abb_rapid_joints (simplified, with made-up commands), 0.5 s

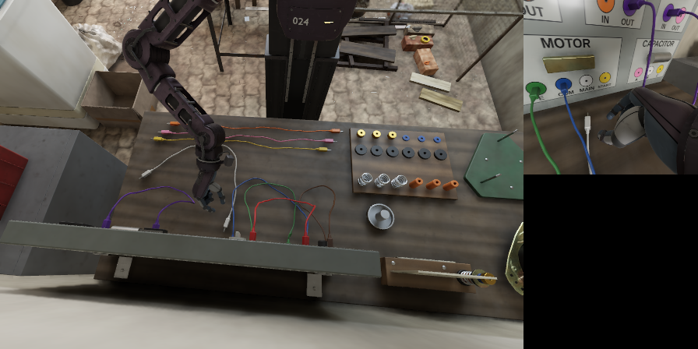R joints 27 57 -64 107 -1 -52 131, 491 -226 49, 40 42 -82, 72 -69 0, 12, tips 13 22 105, 13 57 106, 5 36 61, -8 34 55, -18 33 49. Torso joints 788. Base. Camera 651 -64 739, -36 -6 -93, -9 100 -3
MoveAbsJ [27.3,57.0,-64.4,107.4,-1.2,-52.5,130.8], v10, fine, tool0;
g_MoveTo 11.7;
Set_thumb [12.6,22.1,104.6];
Set_index [12.7,56.8,105.7];
Set_middle [5.3,36.1,61.0];
Set_ring [-8.3,33.7,54.6];
Set_little [-17.9,32.8,49.1];
Set_torso [787.9];
Set_base [0.0,0.0,0.0];

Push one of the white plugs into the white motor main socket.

MoveAbsJ [28.7,58.5,-65.4,109.6,-2.3,-52.7,126.0], v20, fine, tool0;
g_MoveTo 10.3;
Set_thumb [13.0,22.4,104.0];
Set_index [12.7,55.5,105.1];
Set_middle [4.8,35.7,61.5];
Set_ring [-8.3,33.9,55.3];
Set_little [-17.9,32.9,49.6];
Set_base [0.0,-0.1,0.0];
